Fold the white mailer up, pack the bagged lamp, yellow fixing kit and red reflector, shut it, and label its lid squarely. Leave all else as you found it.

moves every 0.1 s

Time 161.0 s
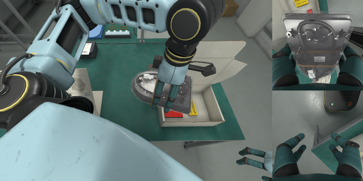C561 R610630240500600500419500558067t518459631i519542632m481541631r481459631e615555166 L529585293499600500475500403112t519568629i519430628m481432630r481566630e468546336 E535560

L550517473500489499500
L550522483499489499500
L549527493500490498500
L545532506500491498500
L540535517500491498500r500452504
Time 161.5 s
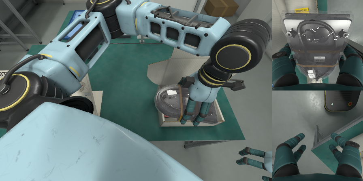C561 R610630240500600500419500558067t518459631i519542632m481541631r481459631e614555166 L548594287499600500490500401112t519568629i519430628m481432630r481566630e487549330 E535560

L535537527500491498500
L531538532500492499500
L530538535e509515495
L529538536501497499500e511519493
L528539535
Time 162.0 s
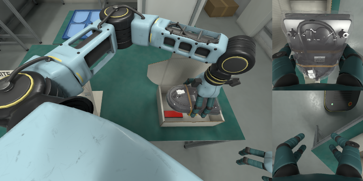C561 R610630240500600500419500558067t518459631i519542632m481541631r481459631e614555166 L562610298498600499499499400112t519568629i519430628m481432630r481566630e492556328 E535560

L526540534501499498500
L521542528
L516541522
L509530513
L503517507
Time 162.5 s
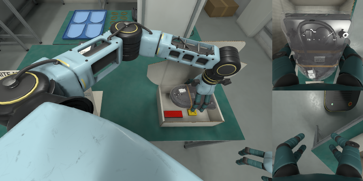C561 R610630240500600500419500558067t518459631i519542632m481541631r481459631e614555166 L571626309499600499500499400112t519568629i519430628m481432630r481566630e496564324 E535560

hold
hold
Li500538507r500451504
L499498500
L498505499
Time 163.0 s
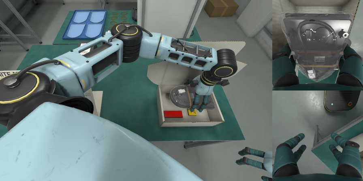C561 R610630240500600500419500558067t518459631i519542632m481541631r481459631e614555166 L571628310500600500500500400112t519568629i519430628m481432630r481566630e496565324 E535560

L497518498
L496531498500501500500
L496540498
L497543499e503518493
L498545499e505519491
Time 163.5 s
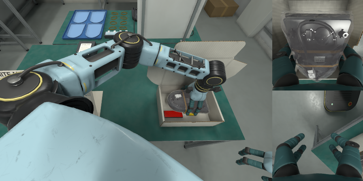C561 R610630240500600500419500558067t518459631i519542632m481541631r481459631e614555166 L571642309499600500499500400112t519568629i519430628m481432630r481566631e497570322 E535560

L499540499e504516491
L499531500
L498523500
L498517500
L498512499
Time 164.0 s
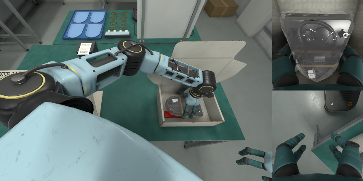C561 R610630240500600500419500558067t518459631i519542632m481541631r481459631e614555166 L571653309500600500499500400112t519568629i519430628m481432630r481566631e498576319 E535560

hold
L499502499
hold
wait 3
R497496502500499500500t500506500i500495500m500495500r500506500 L498500500t500481505i500528506m500533506r500463505
R495493505500497500500t500512500i500489500m500489500r500512500 Lt500494502i500509503m500511503r500488503
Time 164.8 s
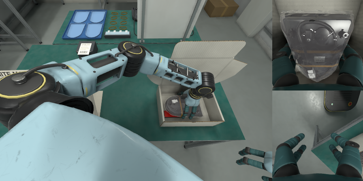C561 R610630240500600500419500558065t518460631i519541632m481540631r481459631e614555166 L571655309500600500499500400112t519568629i519430628m481431630r481566631e498577319 E535560

R493490508500489500500t500512500i500489500m500489500 Lt500501500i500499499m500499499r500501500
R492489510500480500500t500505500i500491500m500495500r500505500 L499499500t500503500i500497499m500497499r500503499
R492488511500471500500t500503500m500495500r500504500 L499495500t500505499i500496498m500496498r500505498
R491487512500465500500t500504500i500494499m500493499r500507499 L499491500t500510494i500490493m500491494r500510494
R490485513500460500500t500501500i500498499m500499499r500501499 L499487500t500507495i500492495m500495496r500508495
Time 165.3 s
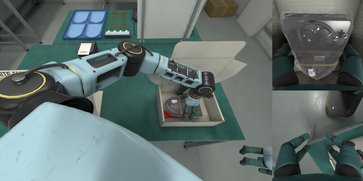C561 R607626244500600500406500534041t518472631i519529632m481529631r481471631e616554170 L571654309500600500499500400112t519575627i519424625m481426627r481572628e498576319 E535560

R489483514500457500500m500499500r500501500 L499484500t500503498i500498499m500498499r500505497
R488483514500455500500i500501500m500501500 L499481500t500499500i500504502r500501499
R488482515500454500500 L499479499t500498501i500505503m500501501
R488482515500454500500e506489517 L498476500i500503502
R489482515501455500500e505489518 L497473499500501500500
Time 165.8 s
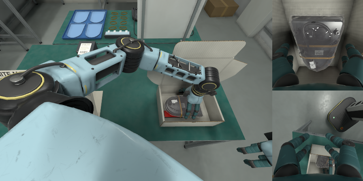C561 R603619250500600500404500473041t518471631i519528631m481528631r481472631e619551176 L571647309500600500499500400112t519577625i519424625m481424625r481576625e497573321 E535560

R489482515501457500500e505488517 L494469499500507500500
R489483515500459500500e505488517 L489468497500515500500
R489483515500462500500 L482471495500522500500
R489484514500467500500 L474476493500528501500
R490485513500477500500 L468481492500531501500e477487516
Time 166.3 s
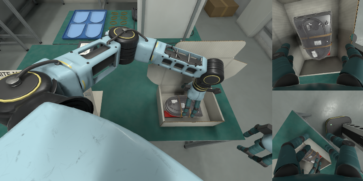C561 R600612256500600500433500426041t518471631i519528631m481528631r481472631e621546183 L566635308501600500479501402112t519577625i519424625m481424625r481576625e492568326 E535560

R491487511500486500500 L465485491500534501500e474487516
R493491507 L463488491499536501500
L462491490499538501500
L461493491499540501500
L461495491500542501500
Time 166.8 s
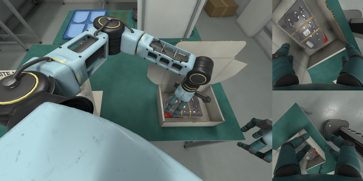C561 R598609259500600500443500418041t518471631i519528631m481528631r481472631e621544187 L553630304501600500435501424112t519577625i519424625m481424625r481576625e481564332 E535560

L461496493500543501500
L460496495500544501500e470490509
L460497498499545501500
L462497501499544501500
L472499501499532501500
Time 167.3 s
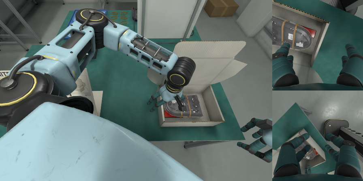C561 R598609259500600500443500418041t518471631i519528631m481528631r481472631e622544187 L537629303501600500403501475112t519577625i519424625m481424625r481576625e469561335 E535560

hold
L493500500500507501500
hold
hold
hold
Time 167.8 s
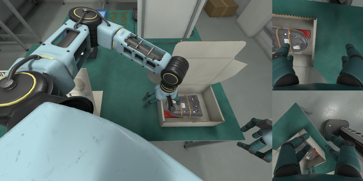C561 R598609259500600500443500418041t518471631i519528631m481528631r481472631e621544187 L533629303500600500400500491112t519577625i519424625m481424625r481576625e466560336 E535560

hold
hold
L498500500
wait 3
L487499504500515500500
L476499508500530500500
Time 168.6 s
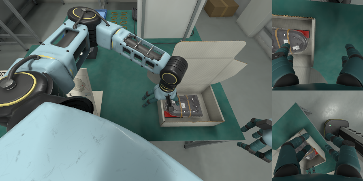C561 R598609259500600500443500418041t518471631i519528631m481528631r481472631e621544187 L532629304500600500400500498112t519577625i519424625m481424625r481576625e465560336 E535560

L467499513500542500500
L465499516500546500500
L466500519500547500500e462492498
L468500522500547500500e463492496
L471501524500547500500e464491495
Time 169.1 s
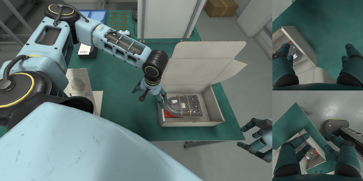C561 R598609259500600500443500418041t518471631i519528631m481528631r481472631e622544187 L519629311501600500418501558112t519577625i519424625m481424625r481576625e450557336 E535560

L472501526500547501500
L473501527500546501500
L473500527500546501500
L472499527500545500500
L472497526501543500500
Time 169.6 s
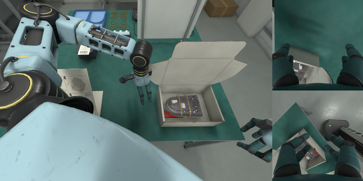C561 R598609259500600500443500418041t518471631i519528631m481528631r481472631e622545187 L508629322500600499469501595112t519577625i519424625m481424625r481576625e436555333 E535560

L471495525501542500500
L470493523501540500500
L470490521500539500500
L469487518500537500500
L469482514500535500500
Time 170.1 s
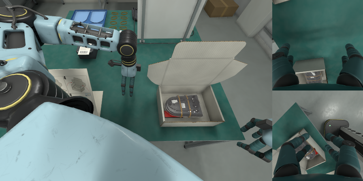C561 R598609259500600500443500418041t518471631i519528631m481528631r481472631e622545187 L497626331501600499523501597112t519577625i519424625m481424625r481576625e423554326 E535560

L470479510501533501500
L471476505501530501500
L472474501501526501500
L474473499500517500500
L475474499500509500500
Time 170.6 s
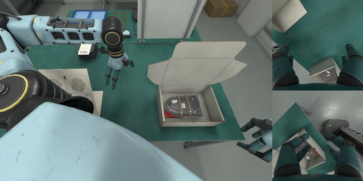C561 R598609259500600500443500418041t518471631i519528631m481528631r481472631e622544187 L485616333501600500556500583112t519577625i519424625m481424625r481576625e412553318 E535560

L477476499
L480479498
L486485498
hold
L497497499
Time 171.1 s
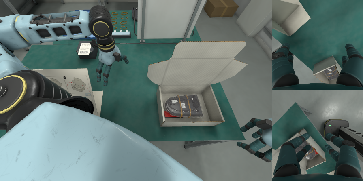C561 R598609259500600500443500418041t518471631i519528631m481528631r481472631e622544187 L479609333501600500557499582112t519577625i519424625m481424625r481576625e406553311 E535560

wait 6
L500499499
hold
hold
Lt500499500i500501500m500501500r500499500
Lt500497502i500503502m500503502r500497502
L500500499t500493504i500506504m500506504r500494504
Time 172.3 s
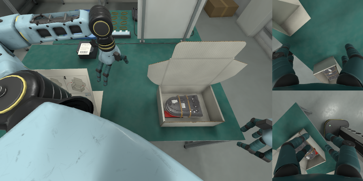C561 R598609259500600500443500418041t518471631i519528631m481528631r481472631e622544187 L479609333500600500557500582112t519575625i519425625m481425626r481575625e406553312 E535560

Lt500492505i500508505m500508505r500492505
Lt500493504i500508504m500508504r500492504
Li500505503r500495503
hold
hold
hold
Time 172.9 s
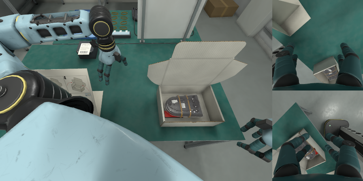C561 R598609259500600500443500418041t518471631i519528631m481528631r481472631e622544187 L479609333500600500557500582112t519566631i519434631m481434631r481566631e406553312 E535560

R500498499 L500497499
R500492499e500493500 L500491499e501493501
R500482499e500484500 L500482499e501485501
R499473499e500476499 L500473499e501477501
R499469499e500473499 L499469498e501474501
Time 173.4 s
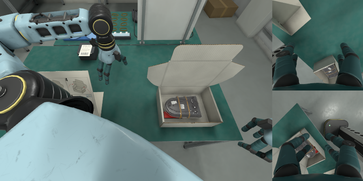C561 R598608259500600500443500418041t518471631i519528631m481528631r481472631e622545187 L479608333500600500557500582112t519566631i519434631m481434631r481566631e406554312 E535560

R499470499e500473500 L499470499e501473501
R500471499e500473500 L499472499e501473501
R500472499e500473500 L500472499e501473501
R500473499e500473500 L500473499e501473501
R500475499e500474500 L500474499e501474501
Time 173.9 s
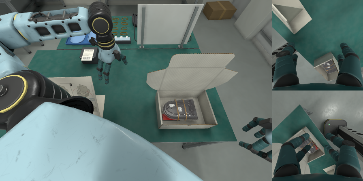C561 R598607259500600500443500418041t518471631i519528631m481528631r481472631e622545187 L479607333500600500557500582112t519566631i519434631m481434631r481566631e406554312 E535560

R500481499e500476501 L499480499e501475501
Re500483501 Le501482501
R499495499
hold
L500499499
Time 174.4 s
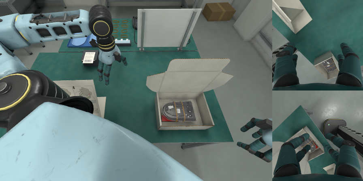C561 R598609259500600500443500418041t518471631i519528631m481528631r481472631e622544187 L479609333500600500557500582112t519566631i519434631m481434631r481566631e406553312 E535560

hold
hold
B500499501
B500493508
B500483519
B499472531
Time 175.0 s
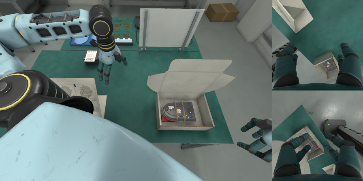C561 R598608258500600499443500418041t518471631i519528631m481528631r481472631e622544185 L480609333501600500557500582112t519566631i519434631m481434631r481566631e407553312 E535560

B499461542
B500452552
B501445561
B501440567
B501435571
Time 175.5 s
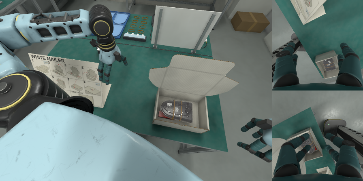C561 R598609259500600500443500418041t518471631i519528631m481528631r481472631e619544186 L480609333500600500557500582112t519566631i519434631m481434631r481566631e406553316 E535560

B502433573
B502434573
B502436571
B501440567
B501445560
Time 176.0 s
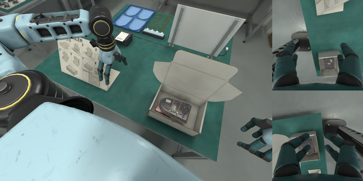C561 R598609259500600500443500418041t518471631i519528631m481528631r481472631e619544187 L479609334500600500557500582112t519566631i519434631m481434631r481566631e405553316 E535560

B500453552
B500462542
B500472531
B500483518
hold
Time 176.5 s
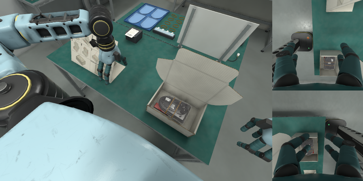C561 R597609259500600500443500418041t518471631i519528631m481528631r481472631e621544188 L479609334500600500557500582112t519566631i519434631m481434631r481566631e405553313 E535560

hold
hold
R499499499
hold
hold
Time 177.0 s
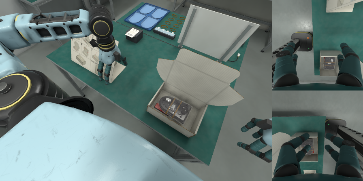C561 R598609259500600500443500418041t518471631i519528631m481528631r481472631e622544187 L479609333500600500557500582112t519566631i519434631m481434631r481566631e406553312 E535560

hold
hold
hold
E496498
E476490
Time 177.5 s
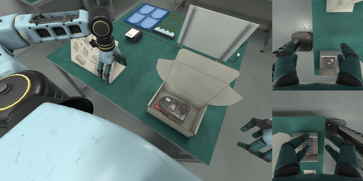C560 R598609259500600500443500418041t518471631i519528631m481528631r481472631e622544188 L479609333500600500557500582112t519566631i519434631m481434631r481566631e405553311 E535560

E445476
E413463
E392454
E390453
E409461
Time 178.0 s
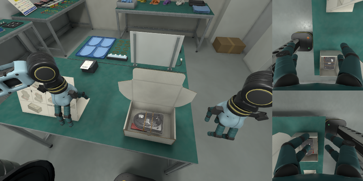C549 R575613296500600500486500401041t518471631i519528631m481528631r481472631e629548242 L436613309500600500514500599112t519566631i519434631m481434631r481566631e380557257 E508549

E443475
hold
hold
hold
hold
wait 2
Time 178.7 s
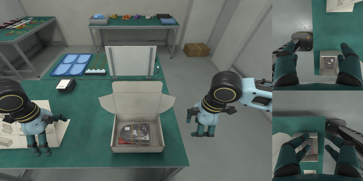C546 R564614305500600500500500400041t518471631i519528631m481528631r481472631e625550260 L425614298500600500500500600112t519566631i519434631m481434631r481566631e377559238 E500545

R496499513 Lt500492500i500507500m500508500r500493500
R491499528 Lt500487500i500512500m500513500r500488500
R486498546499500500500 Lt500488500i500511500m500512500r500488500
R482498558 Lt500488500i500510500m500511500r500489500
R480498565499500500500e463492547 Lt500488500i500510500m500511500r500489500
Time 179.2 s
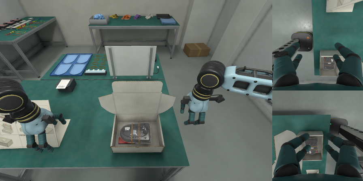C546 R560614320500600498500498400041t518471631i519528631m481528631r481472631e619547270 L425614298500600500500500600086t519550631i519447632m481449631r481552631e377559238 E500545

R479497567e458493546 Lt500488500i500510500m500512500r500489500
R480498568500500500500e454496544 Lt500488500i500510500m500511500r500489500
R482498568e451502542 Lt500488500i500510500m500511500r500489500
R485500565e451505537 Lt500488500i500510500m500512500r500489500
R489504560e454508530 L502500501t500495500i500511500m500511500r500489500
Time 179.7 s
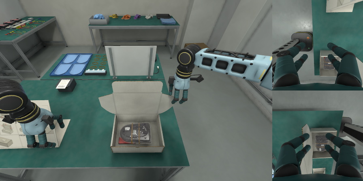C546 R553614346500600496500496400041t518471631i519528631m481528631r481472631e601547287 L425614298500600500500500600053t519531631i519462632m481466631r481536632e377559238 E500545

R493510547 L510499512t500496500i500511500m500505500r500495500
R496515533 L521499525i500505500m500504500r500495500
R499513518 L532498540499500500500t500499500m500501500r500499500
R501509508 L541498550t500496499i500506498m500508498r500492498
L546497557499500500500t500499500i500502500m500501500r500499500
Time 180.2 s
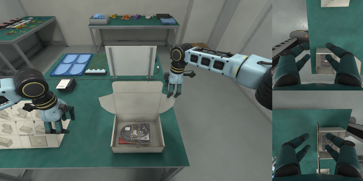C546 R552618358500600497500497400041t518471631i519528631m481528631r481472631e591550294 L434614311500600498500502600040t519527631i519471631m481473631r481528631e380558253 E500545

L548497559i500502500r500498500
Re499500500 L548497560500500500500m500498500e542497569
L547498561t500501500m500499500e547498563
L544499563e552498558
L541499564501500500500e556498551
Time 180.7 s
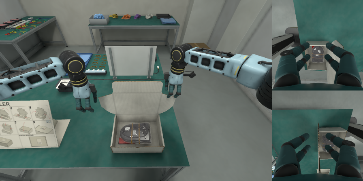C546 R552618357500600498500498400041t518471631i519528631m481528631r481472631e591550293 L453614335500600496500504600041t519528631i519472631m481472631r481528631e397558280 E500545

L533501563
L524503560
L514509548
L507514535
L502513519
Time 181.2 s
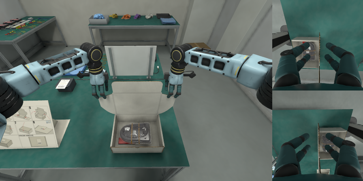C546 R552618357500600497500497400041t518471631i519528631m481528631r481472631e590550293 L461617356500600496500504600041t519529631i519472631m481471631r481528631e416559294 E500545

L500508509
hold
hold
hold
R500507499t500505500i500495500m500495500r500505500 L500507498t500495500i500506500m500505500r500495500
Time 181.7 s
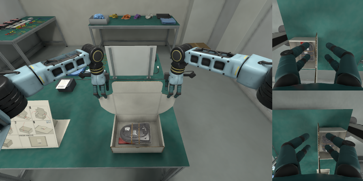C546 R552618357500600497500497400041t518472631i519528631m481528631r481472631e591550293 L461618357500600497500503600041t519528631i519472631m481472631r481528631e418560295 E500545

R500514499 L500514498
R500520498t500505500i500495500m500495500r500505500 L500520498t500495500i500506500m500505500r500495500
R500522498t500505500i500495500m500495500r500505500 L500522498t500495500i500506500m500505500r500495500
R500522498t500505500i500495500m500495500r500505500 L500522498t500495500i500506500m500505500r500495500
R501521498t500505500i500495500m500495500r500505500 L500521498t500495500i500506500m500505500r500495500
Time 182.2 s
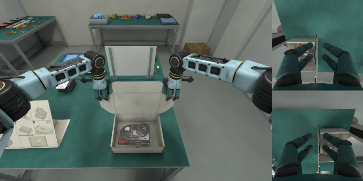C546 R552626357500600497500497400024t518480631i519520631m481520631r481480631e590553294 L461626357500600497500503600023t519520631i519481631m481479631r481520631e418563295 E500545

R500515498t500505500i500495500m500495500r500505500 L500515498t500495500i500506500m500505500r500495500
R500508498t500505500i500495500m500495500r500505500 Lt500495500i500506500m500505500r500495500
R500503498t500505500i500495500m500495500r500505500 Lt500495500i500506500m500505500r500495500
Rt500505500i500495500m500495500r500505500 Lt500495500i500506500m500505500r500495500
Rt500505500i500495500m500495500r500505500 Lt500495500i500506500m500505500r500495500
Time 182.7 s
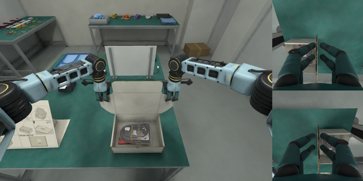C546 R552629357500600497500497400010t518488631i519513631m481513631r481487631e590555294 L461629357500600497500503600007t519512631i519489632m481486631r481513631e418565295 E500545

Rt500505500i500495500m500495500r500505500 Lt500495500i500506500m500505500r500495500
Rt500505500i500495500m500495500r500505500 Lt500495500i500506500m500505500r500495500
Rt500505500i500495500m500495500r500505500 Lt500495500m500505500r500495500
Rt500504500i500495500m500495500r500505500 Lt500501500i500501499m500505500r500495500
Rt500505498i500494497m500493497r500507497 Lt500498500i500504499m500501500r500499500
Rt500513493i500480489m500480489r500519489 Lt500490495i500517492m500513494r500486493
